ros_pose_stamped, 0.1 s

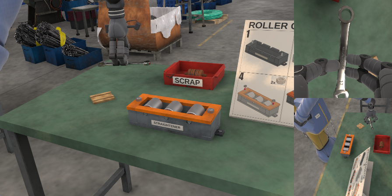R 774 144 950, 1 0 -100, -85 -53 -1, 10, tips 0 -18 159, 15 15 161, -15 15 161. Base. Camera 63 -713 1306, 63 65 -42, 69 -72 -8
pose: {position: {x: 0.7741, y: 0.1439, z: 0.9503}, orientation: {x: -0.875, y: 0.484, z: -0.004, w: 0.001}}
gripper: {position: 0.0100}
thumb: {thumb_x: 0.0000, thumb_y: -0.0179, thumb_z: 0.1592}
index: {index_x: 0.0152, index_y: 0.0146, index_z: 0.1606}
middle: {middle_x: -0.0152, middle_y: 0.0145, middle_z: 0.1611}
base: {forward: 0.0000, left: 0.0000, turn_left: 0.000}

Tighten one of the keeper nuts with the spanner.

pose: {position: {x: 0.7548, y: 0.1095, z: 0.9509}, orientation: {x: -0.961, y: 0.277, z: 0.000, w: 0.001}}
gripper: {position: 0.0000}
thumb: {thumb_x: 0.0000, thumb_y: -0.0114, thumb_z: 0.1556}
index: {index_x: 0.0152, index_y: 0.0093, index_z: 0.1580}
middle: {middle_x: -0.0152, middle_y: 0.0077, middle_z: 0.1578}
